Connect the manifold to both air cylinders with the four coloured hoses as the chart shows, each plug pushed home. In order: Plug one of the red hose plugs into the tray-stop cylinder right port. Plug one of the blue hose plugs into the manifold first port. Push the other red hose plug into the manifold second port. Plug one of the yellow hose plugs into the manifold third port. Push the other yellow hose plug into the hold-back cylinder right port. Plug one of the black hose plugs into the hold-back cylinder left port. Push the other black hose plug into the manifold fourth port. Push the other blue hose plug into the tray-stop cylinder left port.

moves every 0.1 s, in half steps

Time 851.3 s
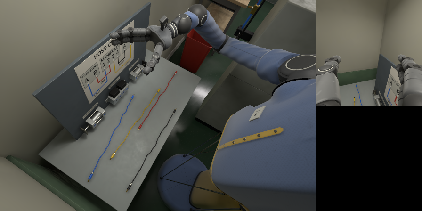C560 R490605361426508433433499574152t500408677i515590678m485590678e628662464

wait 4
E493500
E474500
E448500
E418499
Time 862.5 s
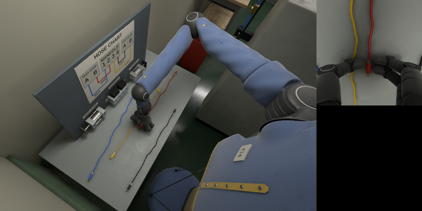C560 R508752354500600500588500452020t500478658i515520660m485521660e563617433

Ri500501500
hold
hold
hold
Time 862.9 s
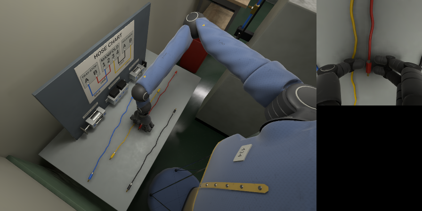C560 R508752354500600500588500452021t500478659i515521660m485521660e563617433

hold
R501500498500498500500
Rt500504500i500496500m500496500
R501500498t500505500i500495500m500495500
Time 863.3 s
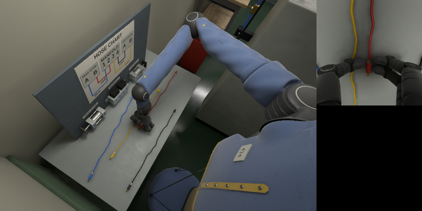C560 R508752354500600500588500453020t500478659i515521660m485520660e563617433

Rm500495500
Rt500504500i500495500m500495500
Rt500503500i500495500m500495500
Rt500504500i500495500m500495500
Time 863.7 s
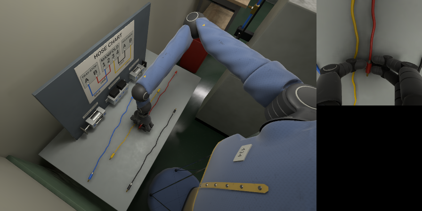C560 R508752355500600500588500453010t500482659i515515660m485514660e563617433

Rt500498500i500495500m500501500
Rt500498500i500495500m500501500
Ri500495500
R501502498i500495500
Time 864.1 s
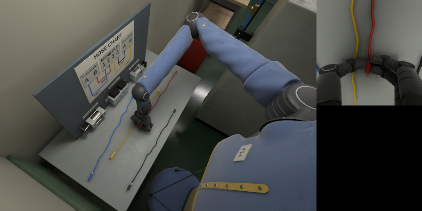C560 R508752354500600500588500453009t500481659i515510660m485514660e563617433

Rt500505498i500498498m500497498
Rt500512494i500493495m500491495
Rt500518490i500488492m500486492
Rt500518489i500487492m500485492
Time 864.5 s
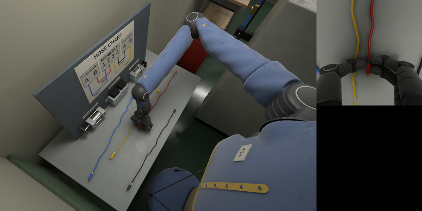C560 R508752355500600500588500453005t500484657i515509659m485513659e563617433

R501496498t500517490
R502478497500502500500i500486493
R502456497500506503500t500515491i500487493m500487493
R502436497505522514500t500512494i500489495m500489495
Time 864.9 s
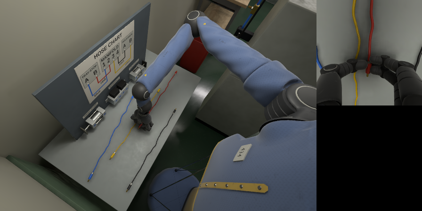C560 R508748355499600500587501451003t500485657i515509660m485512659e565615434

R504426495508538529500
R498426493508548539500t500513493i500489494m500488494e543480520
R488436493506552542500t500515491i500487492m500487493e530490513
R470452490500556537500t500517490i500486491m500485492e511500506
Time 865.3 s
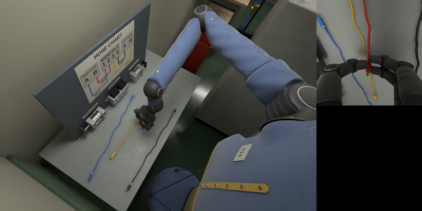C560 R507733354475596509564523427003t500485658i515509660m485512660e571610437

R453466490492558531500i500485491m500484492e498508499
R440482487483560522500t500518489e489514494
R435498486476560515500e487520490
R432506487473562510500e486526489
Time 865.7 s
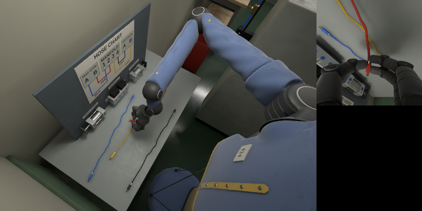C560 R494729352464592513522522405003t500485658i515509660m485512660e567613435

R436510489470560507500e496524495
R440510487463552500500
R443508493456546489500
R443506500450538480500
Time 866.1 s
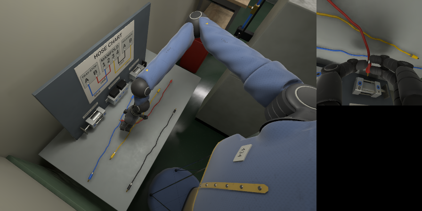C560 R481732350469595502481496402003t500485658i515509661m485512660e566617434

R442506504448534476500
R443506510454530475500
R442504514464524478500
R451504516478516486500e486508492
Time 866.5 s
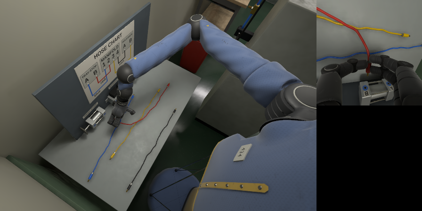C560 R469734352483596477457471415003t500485658i515509661m485512660e567621434

R462502514e485500494
R480498510498502499500
hold
hold
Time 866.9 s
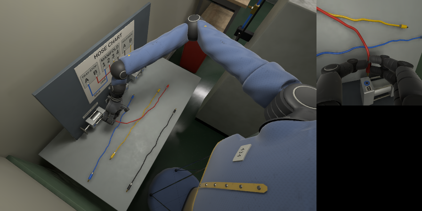C560 R464735354485595473453469418003t500485658i515509661m485512660e564620433

hold
hold
hold
R498498499
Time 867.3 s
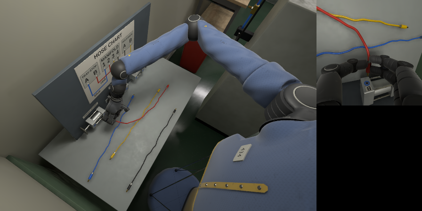C560 R464735354485595473453469417003t500485658i515509661m485512660e564620433

R494498501
R492496504
R492496504
R492496504
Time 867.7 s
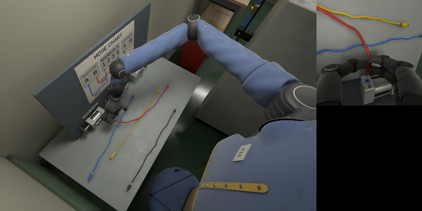C560 R462735356485595473453469417003t500485658i515509661m485512660e563620433

R492496504
R492496504
R492496501
R492496501
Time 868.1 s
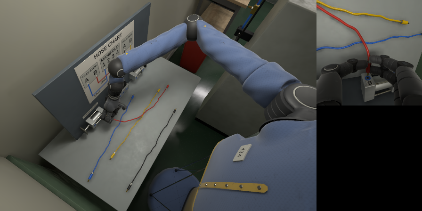C560 R460734357485595473453469417003t500485658i515509661m485512660e563620432

R492496501
R492498504
R492498504
R492498504
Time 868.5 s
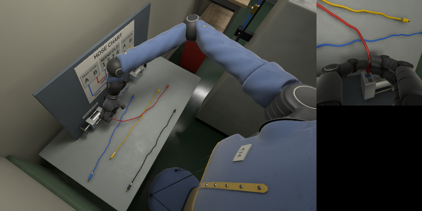C560 R458734358485595473453469417003t500485658i515509661m485512660e562620432

R490496503
R490498503
R489498504
R488498506
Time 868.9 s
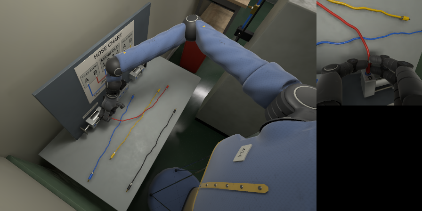C560 R457734359485595473453469417003t500485658i515509661m485512660e561620431

R488498506
R485498506
R484498508
R483496510
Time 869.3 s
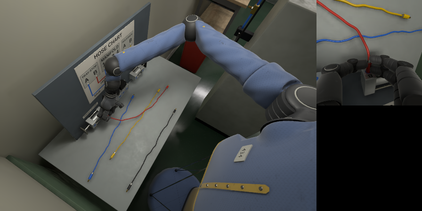C560 R456734359485595473453469417003t500485658i515509661m485512660e560620431

R485498506
R481496508
R478496509
R500498497500500500500
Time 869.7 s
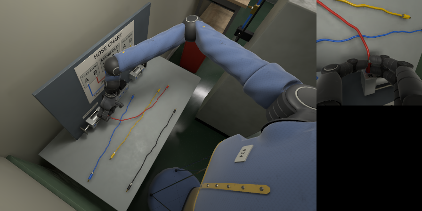C560 R456734360485595473453469417003t500485659i515509661m485512660e559620431

hold
hold
R498498499500502500500
hold
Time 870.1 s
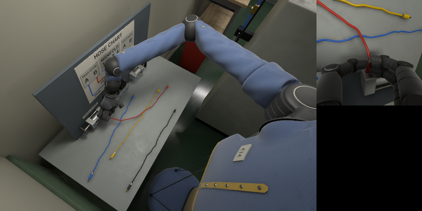C560 R456734359485595473453469417003t500485658i515509661m485512660e560620431

hold
R500496497i500484490m500483491
Rt500515491i500488492m500487493
Rt500505496i500499496m500497496
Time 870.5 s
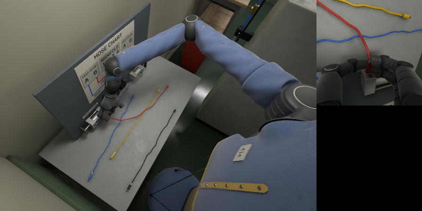C560 R456734359485595473453469417003t500485659i515509661m485512660e560620431

R502494497t500495500i500510499m500506499
R510478500t500492501i500512499m500509500
R518460503t500491502i500512501m500509501
R529452514500500503500t500495501i500506501m500505501
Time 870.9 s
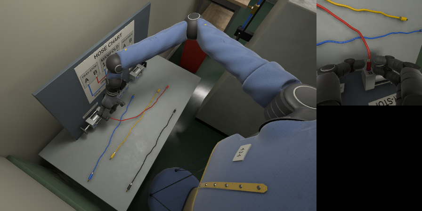C560 R458729360484595473453469417021t500477659i515521660m485521660e563618433

R540458523501498508500t500499499
R560478543504494515500t500501499e597488540
R575498561505490524500e627490545
R581510568506490529500e648490543
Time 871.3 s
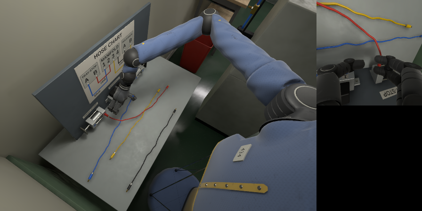C560 R471726371473593475461466414021t500478658i515522660m485521660e582615441

R582514571508488533500e665502536
R581518573509488534500e671510525
R581524575511488536500e676512515
R563530572509490532500e645512503
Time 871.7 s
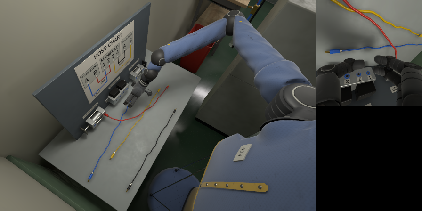C560 R488731387454586478478465409021t500478659i515522660m485521660e616615446

R534536561506494525500
R502542544505496516500
R480548533504498511500
R470544523502500507500
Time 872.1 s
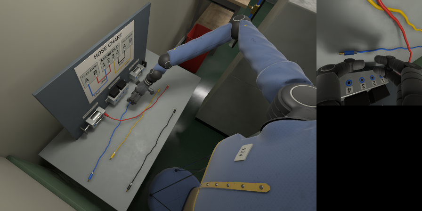C560 R487740396446581479484465407021t500478659i515522660m485521660e627619445

R472538517502500504500
R482524511
R492510504
R498500499
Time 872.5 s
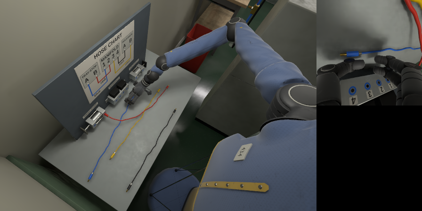C560 R484745399445581479485466407021t500478659i515522660m485521660e623623445

hold
hold
R492504497
R485510496
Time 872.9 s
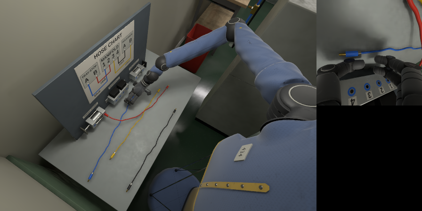C560 R482746399445581479485466407021t500478659i515522660m485521660e623623445

R488514496
R498514496
R517508488e507500500
R537500478e522496501
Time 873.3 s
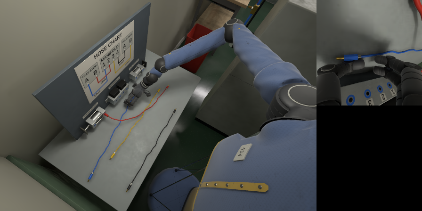C560 R484749397445581479485466407021t500478659i515522660m485521660e621625444

R550496470e537498500
R550494470e540498500
R534482481498502499500e529488502
R518472493495508494500
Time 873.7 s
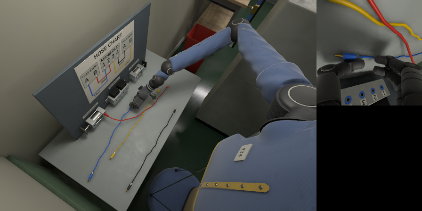C560 R492747393445581480483465408021t500478659i515522660m485521660e628623445

R508476503487528480500
R505488504478546469500
R503494502476556465500
R505498504480560463500e446494502
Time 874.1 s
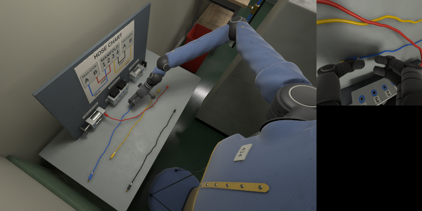C560 R494745394456589484446460426021t500478659i515522660m485521660e624621445

R504498501482560464500
R504498501485562464500
R504498501488566463500
R502496501491566466500e425500494
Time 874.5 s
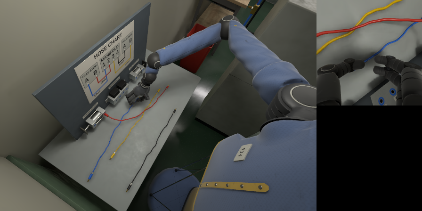C560 R495745396473596491411472464021t500478659i515522660m485521660e612621445

R502498501494566468500
R504500501497568468500
R506500502500568467500
R505500504503566470500e424504485
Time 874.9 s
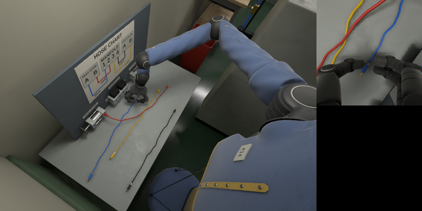C560 R496745397491600497401492512021t500478659i515522660m485521660e598622443

R506504509504550478500
R508506513504532485500
R508504509503516492500
hold
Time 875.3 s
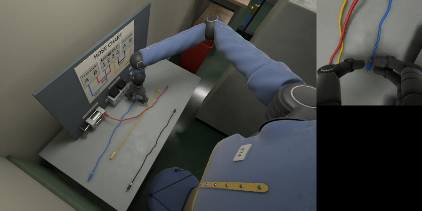C560 R498747399499600500405499532021t500478659i515522660m485521660e591623441

hold
hold
R498500499501504498500
R498502499501508498500
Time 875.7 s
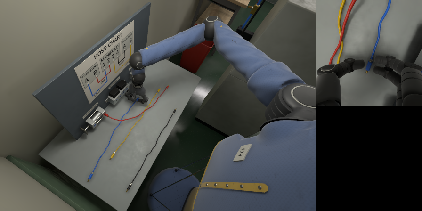C560 R498747399500600500406500534021t500478659i515522660m485521660e590623441

R499504502500516500500
R498506503500522500500
R498506503500526500500
R498504503501526498500
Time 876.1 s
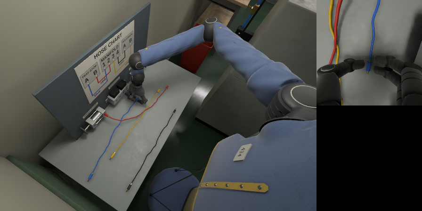C560 R497749401500600500413500549021t500478659i515522660m485521660e590625441

R499504504501520498500
R499506502500510500500
R498506499500504500500
R500506497
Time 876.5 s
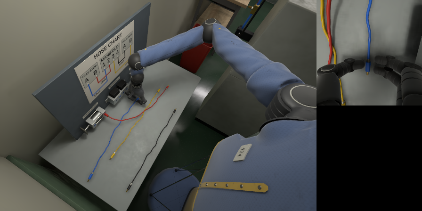C560 R497750401501600500417501555021t500478659i515522660m485521660e589626440

R500508497e500502500
R501508498
R501506498
R501496498
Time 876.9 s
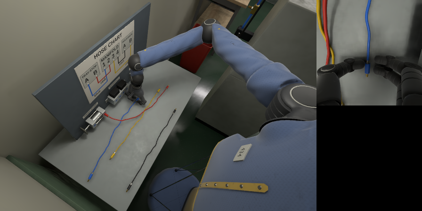C560 R496752401501600500417501555021t500478658i515521660m485521660e589627440

R502496497
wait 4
R502500497
Rt500504500i500496500m500496500
R502502497i500495500m500495500
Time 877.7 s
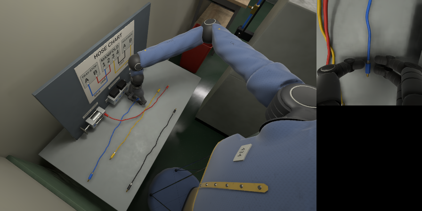C560 R497752401501600500417501555020t500478658i515521660m485521660e589627440

Rt500504500i500495500
R501500498t500503500i500495500m500496500
Rt500503500i500496500m500496500
Rt500503500i500496500m500496500
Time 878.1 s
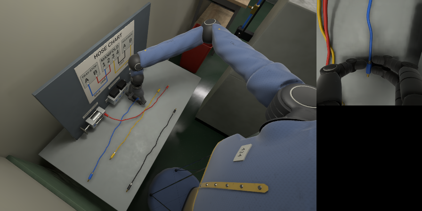C560 R497752401501600500417501555010t500483658i515515660m485516659e589627440

Rt500498500i500496500m500501500
Ri500496500
Ri500495500
R502500497m500501501
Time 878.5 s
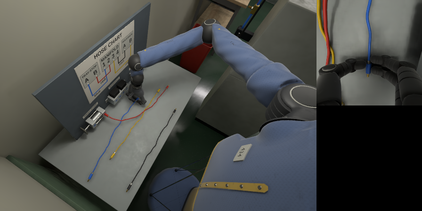C560 R497752401501600500417501555010t500481658i515511660m485516659e589627440

Ri500496501
Rt500501500i500501500
Rt500508497i500496497m500495498
Rt500515493i500490494m500489495
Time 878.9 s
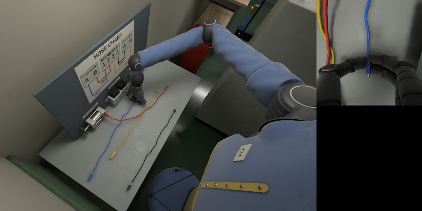C560 R497752401501600500417501555008t500482658i515510660m485516659e589627440

R502496497t500518490i500486492m500486493
R502480497502498501500t500517490m500486493
R504458495502492504500i500485492
R505442494507472510500t500515491i500486493m500487494
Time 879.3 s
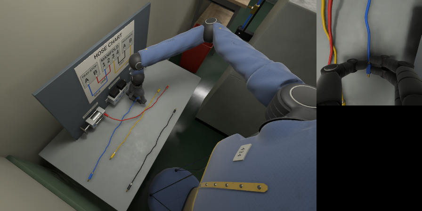C560 R497748401500600501415499553004t500485657i515509660m485514659e590625441

R508438493514452515500t500512493i500489494m500490495
R507442490520442517500i500488494e539466514
R504450488522440517500t500515492i500486493m500488494e536470512
R499456484523438512500t500516490i500485491m500486493e526476509
